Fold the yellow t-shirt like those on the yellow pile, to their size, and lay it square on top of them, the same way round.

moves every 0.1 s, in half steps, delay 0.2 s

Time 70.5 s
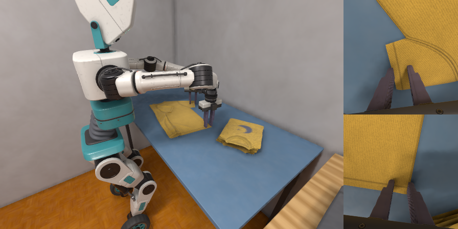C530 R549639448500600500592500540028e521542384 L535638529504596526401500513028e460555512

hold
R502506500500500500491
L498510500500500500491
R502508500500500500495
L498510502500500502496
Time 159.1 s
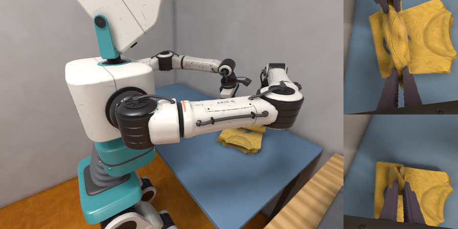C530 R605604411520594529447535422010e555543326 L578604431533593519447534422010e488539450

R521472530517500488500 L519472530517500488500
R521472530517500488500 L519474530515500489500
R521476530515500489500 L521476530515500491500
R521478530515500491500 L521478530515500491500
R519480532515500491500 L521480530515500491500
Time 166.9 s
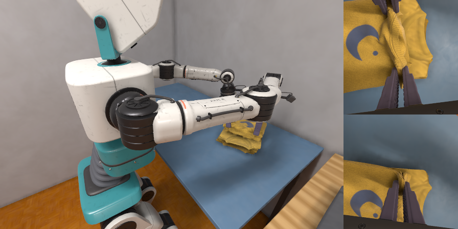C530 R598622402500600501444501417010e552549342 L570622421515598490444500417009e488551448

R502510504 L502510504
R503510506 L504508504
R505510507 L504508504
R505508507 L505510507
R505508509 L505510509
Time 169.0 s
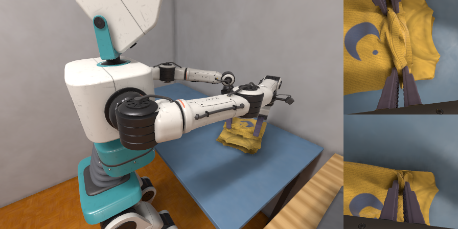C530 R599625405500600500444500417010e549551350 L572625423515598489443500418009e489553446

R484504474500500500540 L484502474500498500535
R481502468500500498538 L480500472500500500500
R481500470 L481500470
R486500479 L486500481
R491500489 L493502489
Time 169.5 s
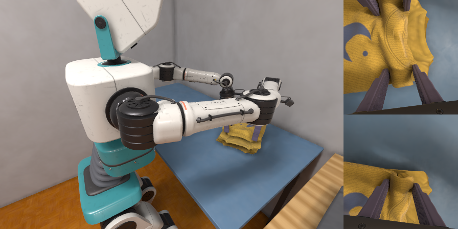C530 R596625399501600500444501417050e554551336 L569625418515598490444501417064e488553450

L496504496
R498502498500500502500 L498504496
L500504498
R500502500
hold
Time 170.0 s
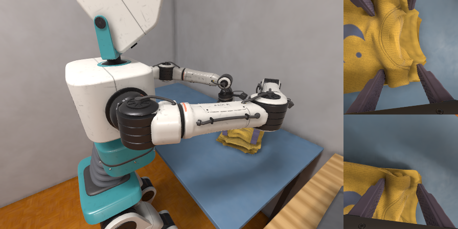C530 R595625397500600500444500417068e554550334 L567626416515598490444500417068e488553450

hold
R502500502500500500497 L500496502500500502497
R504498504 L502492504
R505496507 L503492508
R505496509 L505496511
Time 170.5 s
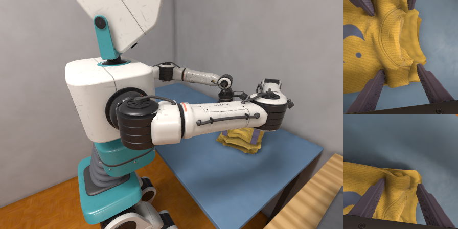C530 R595625397500600500444500417068e554550335 L567625416514599490444500417068e488553449

R505498511498500500497 L507498511498500500497
R507500511 L507500509
R505500507500500500497 L503502506500500500497
hold
R500500500500500500497 L500500500500500500497
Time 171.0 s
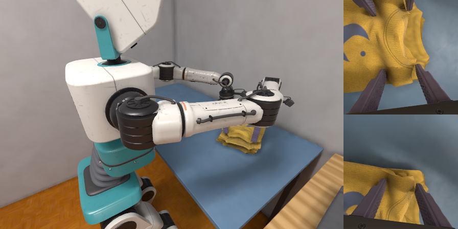C530 R596625400500600499444500417059e553550339 L569625419514598489444499417059e488553449

hold
R500502500500500500497 L500500500500500500497
hold
R500500498500500500497 L500500500500500498497
hold
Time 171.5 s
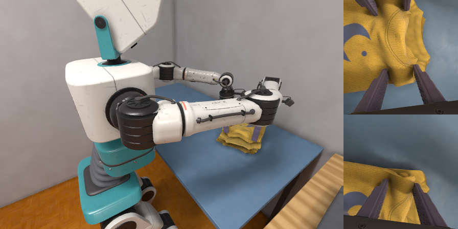C530 R596625400500600500444500417053e553550339 L569625418514599490443499418053e488553449

R500500500500500500497 L500500502500500500497
hold
R500500500500500500497 L500500498500500500497
hold
R500500500500500500497 L500500500500500500497
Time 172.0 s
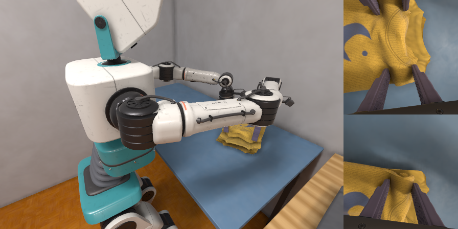C530 R596625400500600500444500417044e553550339 L569625419514598490443500418045e488553450

hold
R500500500500500500497 L500500500500500500497
hold
R500500500500500500497 L500500500500500500497
hold
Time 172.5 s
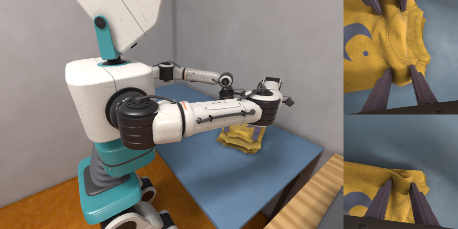C530 R596625400500600500444500417038e553550339 L569625419514598490444500417039e488553450

R500500500500500500497 L500500500500500500497
hold
R500500500500500500497 L500500500500500500497
hold
R500502500500500500497 L500500500500500500497
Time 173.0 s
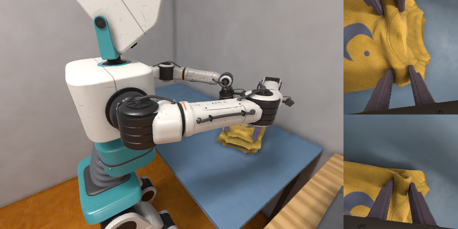C530 R596625400500600500444500417030e553550339 L569625419515598490444500417030e488553450

hold
R500500498500500500497 L500500500500500500497
hold
R500500500500500500497 L500502500500500500497
hold
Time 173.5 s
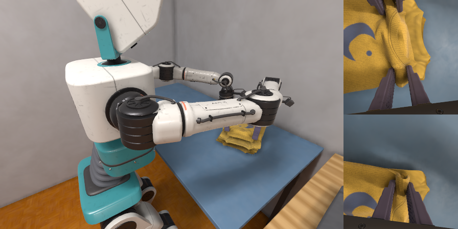C530 R596625400500600500444500417024e553550339 L569624419515598490444500417025e488553450

R500502500500500500497 L500502500500500502497
hold
R500500498500500500497 L500500498500500500497
hold
R500500500500500500497 L500500500500500500497
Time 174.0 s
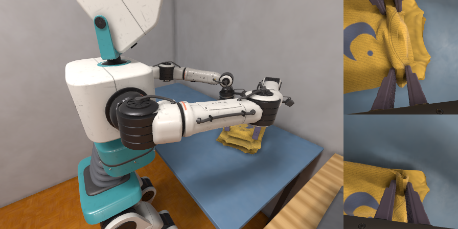C530 R596625400500600500444500417018e553550339 L569625419514599490444499417018e488553449

hold
L500500500500500500497
hold
hold
hold
R500500500500500500493 L500502500500500500494
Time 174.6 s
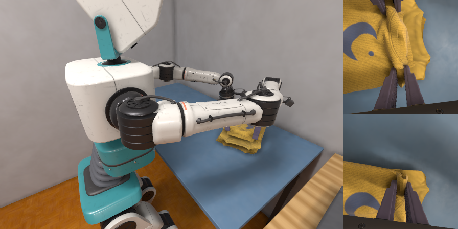C530 R596625400500600500444500417017e553550339 L569624419514598490444500417015e488553449

hold
R500500500500500500493 L500502500500500500495
hold
L500500500500500500495
R500500500500500500494
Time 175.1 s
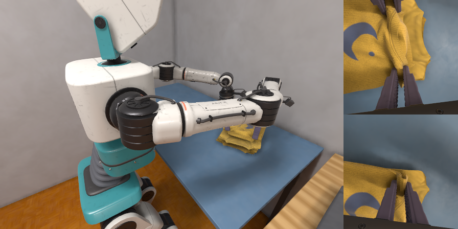C530 R596625400500600500444500417014e553550339 L569625419514598490444500417011e488553449

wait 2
R502496500 L500496500
R502490502498502500495 L500490500
R502482504 L502484502
R504478504500500500500 L504478504
R503476506 L504476504
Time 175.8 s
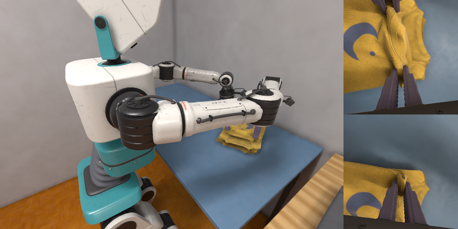C530 R596623400500600499443500418013e553549340 L569623419514598490444500417011e488552449

R503476506 L503476506
R505476509 L505476509
R507474511 L507474511
R507474511 L507474511
R507476511 L507476511
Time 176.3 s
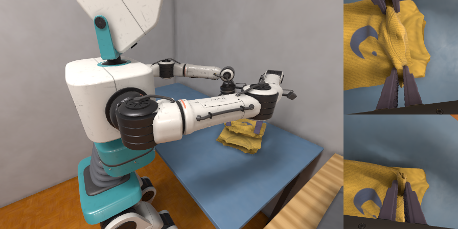C530 R598617402500600500443500418013e552546343 L570617421514598490444500417010e488548449

R507482511 L507480509
R505486509 L505486507
R504492504 L504492504
hold
hold
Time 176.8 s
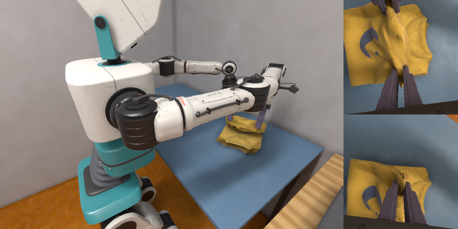C530 R599611404500600500443500418013e550544349 L572611423514598490444500417010e489546447

hold
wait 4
R497500494 L494502495
R491502487500498500500 L491502487
R486502479 L486504479
R481504470 L481504470
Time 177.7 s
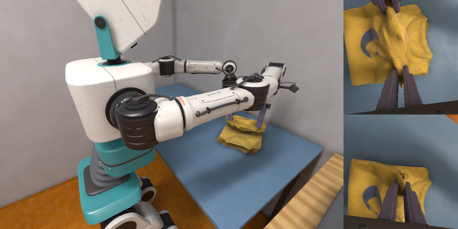C530 R599612403500600500444500417013e551544345 L571612422515598490444500417010e489546448

R477506466 L477506466
R475510464 L475508466
R475512464 L475510466
R477512466 L477512466
R479512468 L479512468
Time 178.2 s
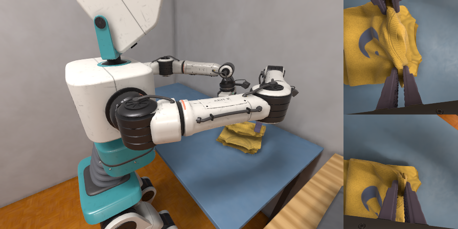C530 R593613395501600500444500417013e555545329 L566613414515598490444500417010e487547452

R481512470 L481512470500500502500
R482514474 L482514474
R486514479 L484516478
R490516483 L488516483
R493516489 L491514487
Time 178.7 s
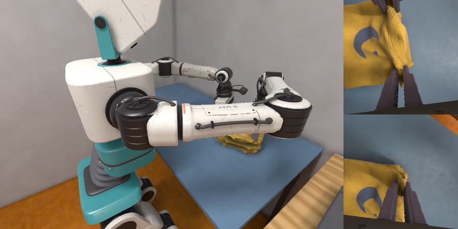C530 R588617387500600500444500417013e556546319 L560617406514599490444500417010e487548452

R496516496 L497516494
R500516500 L500516500
R504516504 L503516506
R505514509 L507514511
R507510511 L507512511
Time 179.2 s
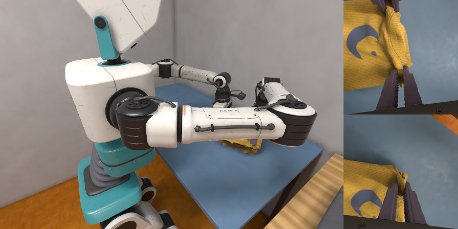C530 R587621386500600500444500417013e556548318 L559621404514599490444500417010e487551452

R505508511 L505508509
hold
hold
R502500500
hold
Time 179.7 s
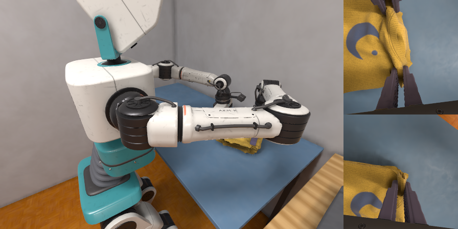C530 R588623387500600500444500417013e556549320 L560623406514599490444500417010e487552452

R502500500500500500540 L502502500500500500540
R500500500500500500540 L502502500500500500540
R500500500500500500540 L500500500500500500540
R500500500500500500540 L500500500500500500540
R500500500500500500525 L500500500500500500525
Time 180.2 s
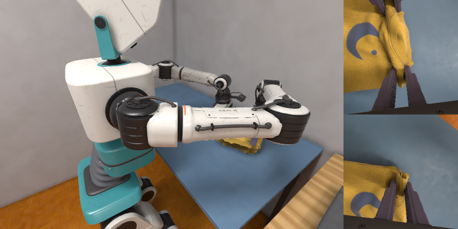C530 R588623387500600500444500417039e556549320 L560623406514599490444500417039e487552452

L500500500
hold
hold
hold
hold
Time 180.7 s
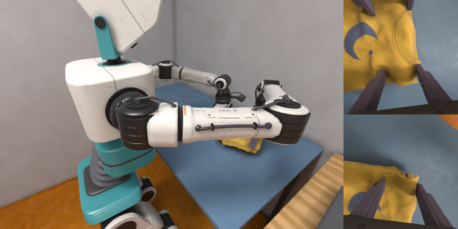C530 R588623387500600500444500417064e556549320 L560623406514599490444500417064e487552452

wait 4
R500498500 L500498500
R500488500 L500488500
R500476500502500498500 L500476498500498498500
R498466500 L500466498
R498460500 L500462500
R502458502 L500460504
R504460504 L502460504
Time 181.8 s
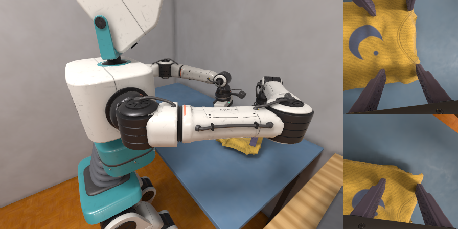C530 R588618387501600501444501417064e556546319 L560618406515598490444500417064e487548453

R503466506 L503464506
R505472507 L505472507
R504484504 L504484504
hold
hold
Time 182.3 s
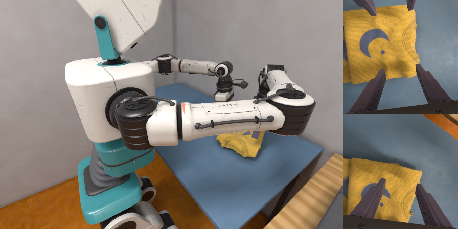C530 R589608389501600501444501417064e556543321 L561609408515598490444500417064e487544453

hold
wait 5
R500498502500498500540 L494498503
R501498506500492498540 L487494511
R503496512501486494540 L478488520
R505494516501482492540 L472484526
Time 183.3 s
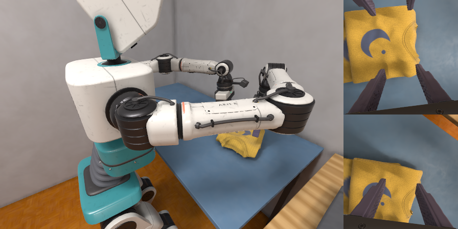C530 R589608389501600501445501416064e556542321 L560608408515598490444500417064e486544455

R506494521501476492540 L465482533
R508496523501472492540 L460480539
R506496527503470490526 L456480542
R505496529503470488500 L454482544
R505498531503470488500 L453482548
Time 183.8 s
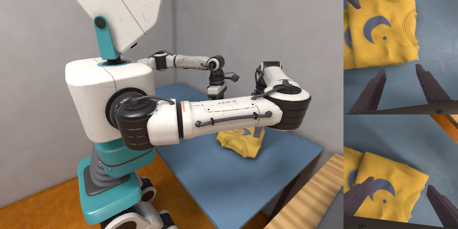C530 R591607395508600503467505406128e556542324 L550603418515598490444501417064e478541467

R503502530501468488500 L453482552
R503504530501468488500 L449484554
R501506530503468490500 L447484555
R501506530503468490500 L446484559
R501506530503468488500 L446486563
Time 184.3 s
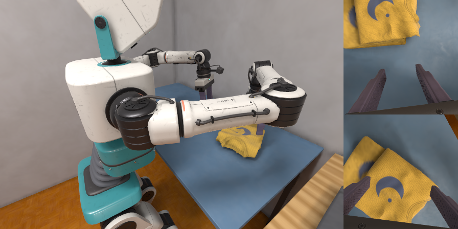C530 R592607403517598508494509401128e555542327 L538598430515598490444500417064e465540481

R501508528503468488500 L444486565
R501512528503468488500 L444486567
R502514526503468488500 L443488571
R500514526503468490500 L441488571
R500514524501470490500e500504502 L444490567
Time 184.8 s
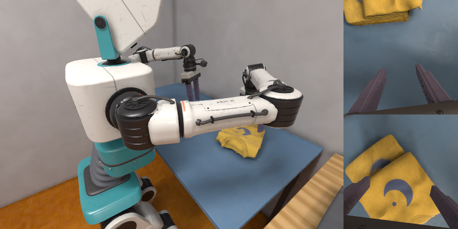C530 R592609411523596516526510404128e555544327 L523594448515598490444501417064e446540492

R500516524501470488500e500504502 L450492560
R500518522503468488500e501508494 L462494547
R500520518503468490500 L475496534
R501520516503468490500 L488498517
R501520516503468488500 L495500506
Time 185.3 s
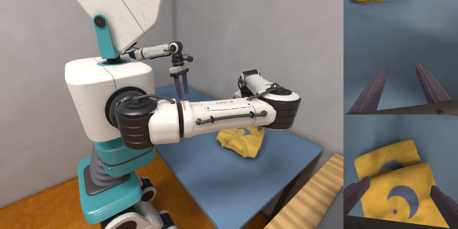C530 R592614418527593526557507418128e555546327 L510592465515598490444500417064e431540497

R503520512503470488500
R501520510503472490500
R499520508503476492500
R501516506501480494500
R502512502501486494500
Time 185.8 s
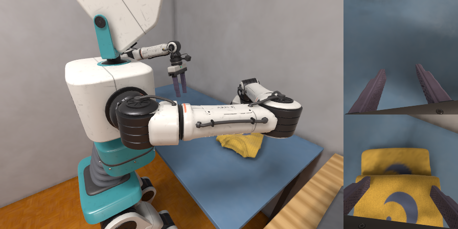C530 R592619421527590535576502435128e556550324 L509592465515598490444500417064e430540497

R500508502502490496500
R500504500
R502500500500498500500
hold
hold
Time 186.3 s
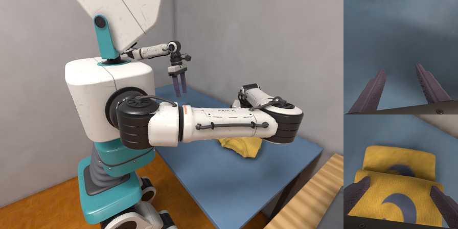C530 R592622421526588539582500443128e555551323 L509592465515598490444500417064e430540497

hold
R500502502
R500504502
R500506502
R502504502
R502504500
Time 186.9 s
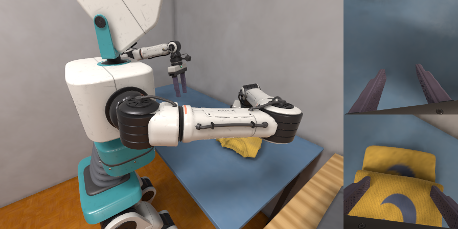C530 R593622422526589538582500443128e555552324 L509592465515598490444500417064e430540497

hold
R502504500
hold
R500504502
R502504502
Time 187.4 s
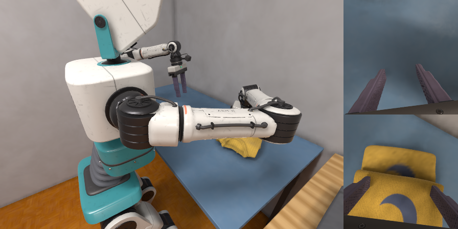C530 R593623422526589538582500443128e555552324 L509592465515598490444500417064e430540497

R504504504
R503502506
R505500511
R507502513
R509504515
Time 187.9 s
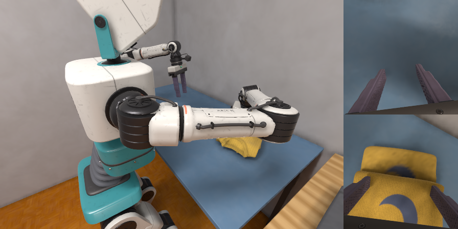C530 R594624423526589538582500443128e555553326 L509592465515598490444500417064e430540497

R509504515
R509504515
R507502513
R505500509
R503498506
